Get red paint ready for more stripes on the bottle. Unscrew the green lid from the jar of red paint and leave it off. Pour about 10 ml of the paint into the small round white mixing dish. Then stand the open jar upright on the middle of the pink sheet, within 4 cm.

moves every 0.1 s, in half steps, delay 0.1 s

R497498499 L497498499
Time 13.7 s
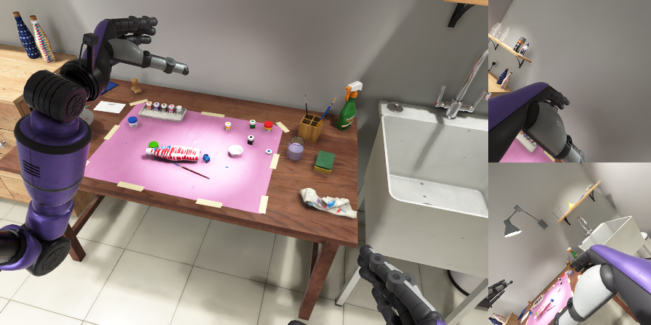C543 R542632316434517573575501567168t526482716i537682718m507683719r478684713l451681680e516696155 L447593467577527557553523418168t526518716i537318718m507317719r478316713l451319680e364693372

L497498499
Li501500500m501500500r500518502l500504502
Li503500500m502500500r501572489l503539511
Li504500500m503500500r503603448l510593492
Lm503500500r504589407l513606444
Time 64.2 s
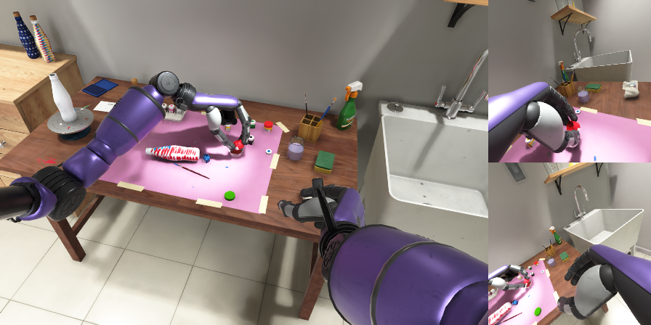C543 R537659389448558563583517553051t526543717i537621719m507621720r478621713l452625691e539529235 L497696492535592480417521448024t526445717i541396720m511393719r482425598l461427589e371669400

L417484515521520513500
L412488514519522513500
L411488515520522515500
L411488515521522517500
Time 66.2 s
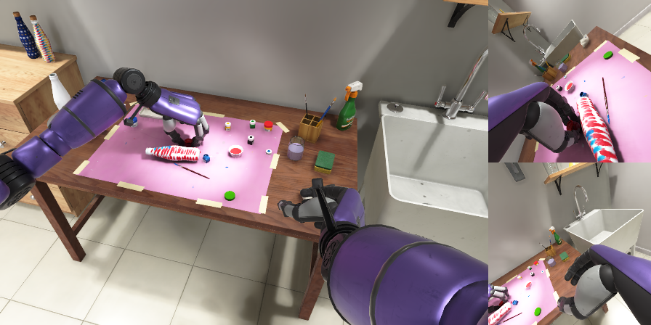C543 R537659389448558563583517553051t526543717i537621719m507621720r478621713l452625691e538529235 L449708504503598520400505492024t526445717i541396720m511393719r482425598l461427589e336665404

Lt500499500i500501500m500501500l500500501
Lt500501500i500499500m500499500l500500501
Lt500503500i500497500m500497500l501500500
Lt500504500i500496500m500496500l501500500
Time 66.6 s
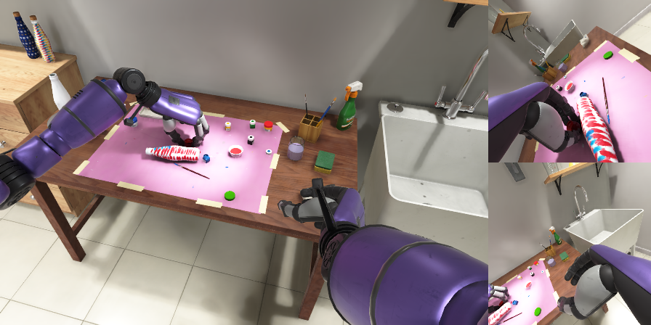C543 R537659389448558563583517553051t526543717i537621719m507621720r478621713l452625691e538529235 L449708504503598520400505492026t526446718i542396720m511392720r482425598l461427590e336665404

Lt500507500i500490500m500492500r500501503l501501502
Lt501510500i500485500m500489500r500504506l501503506
Li500488500r500504512l501502505
Lt501504500r500501508l502503509
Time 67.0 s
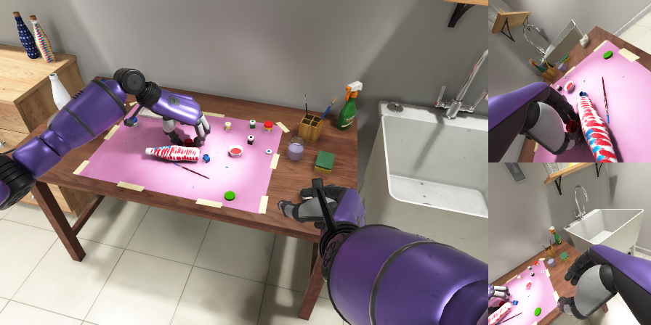C543 R537659389448558563583517553051t526543717i537621719m507621720r478621713l452625691e538529235 L449708504503598520400505492042t526453718i542386720m511384719r483426601l461428592e336665403

Lr500501505l501500506
Lt500499500r500500504l500500505
Ll500500503
L497490499r500500504l501500503
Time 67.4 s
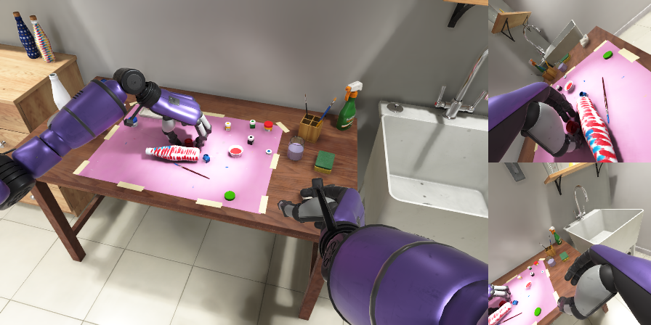C543 R537659389448558563583517553051t526543717i537621719m507621720r478621713l452625691e538529235 L449708504503598520400505492052t526458718i542379720m511379719r483429610l462430600e336665403

L497472499r500500503
L497448497502500499500r500501503l501501502
L496426495505500496500
L492416492509500490500
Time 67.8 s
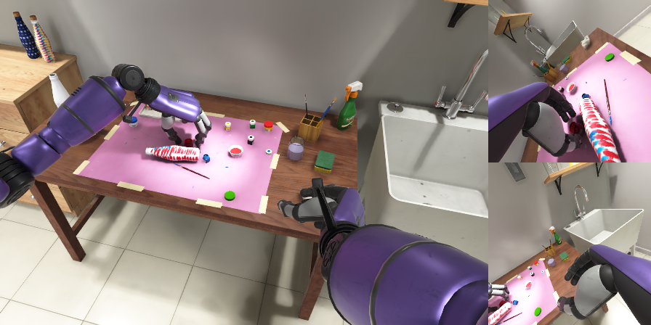C543 R537659389448558563583517553051t526543717i537621719m507621720r478621713l452625691e538529235 L449703504504598520400505492052t526457718i542379720m511379719r483429614l463431603e335663405

L484420488514500483500e482514484
L479434481519500479500e474534466
L480448480520500476500
L485460485515502480500
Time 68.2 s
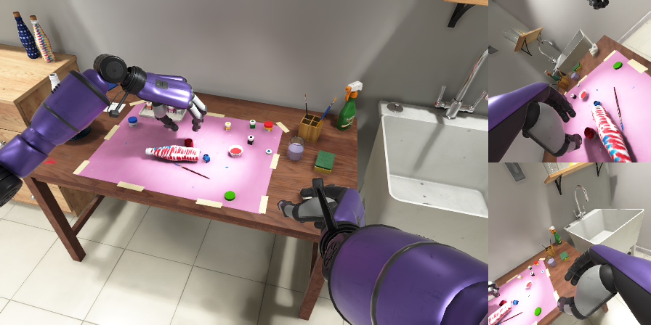C543 R537659389448558563583517553051t526543717i537621719m507621720r478621713l452625691e539529235 L447685502516593532402519493052t526457718i542379720m511379719r483430615l463432604e326667399

L489472490511502486500
L492482492508500492500
L496492495501500497500
hold
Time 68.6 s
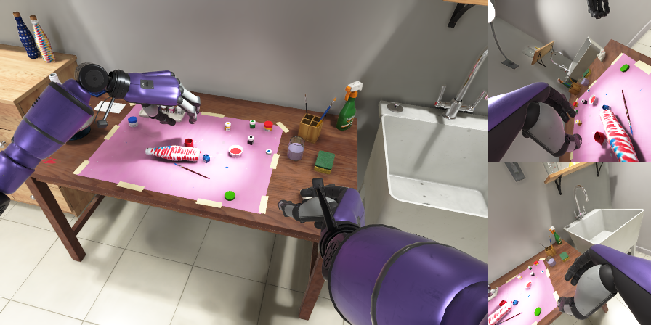C543 R537659389448558563583517553051t526543717i537621719m507621720r478621713l452625691e539529235 L445677500528586543405532496052t526457718i542379720m511379719r483430615l463432604e321674391

hold
hold
hold
hold
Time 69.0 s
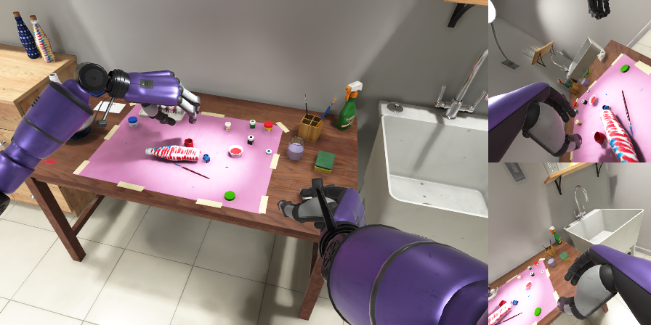C543 R537659389448558563583517553051t526543717i537621719m507621720r478621713l452625691e538529235 L445677500527587542405532496052t526457718i542379720m511379719r483430615l463432604e321673391

hold
hold
hold
hold
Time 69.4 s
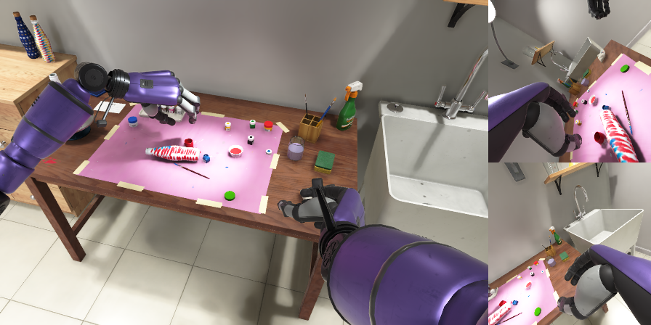C543 R537659389448558563583517553051t526543717i537621719m507621720r478621713l452625691e538529235 L445677500527587542405532496052t526457718i542379720m511379719r483430615l463432604e321673391

hold
hold
hold
hold
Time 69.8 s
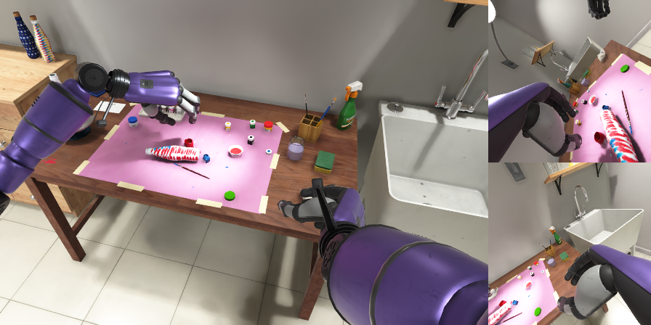C543 R537659389448558563583517553051t526543717i537621719m507621720r478621713l452625691e538529235 L445677500527587542405532496052t526457718i542379720m511379719r483430615l463432604e321673391

hold
hold
hold
hold
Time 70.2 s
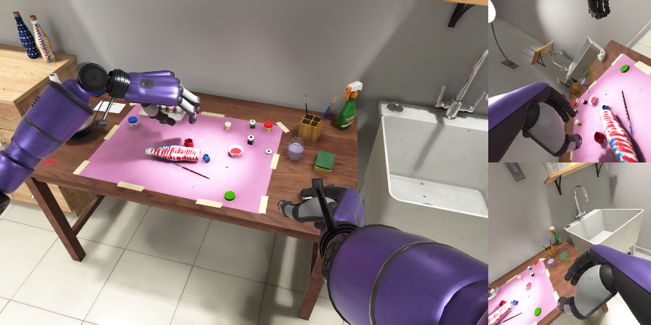C543 R537659389448558563583517553051t526543717i537621719m507621720r478621713l452625691e538529235 L445677500527587542405532496052t526457718i542379720m511379719r483430615l463432604e321673391

done
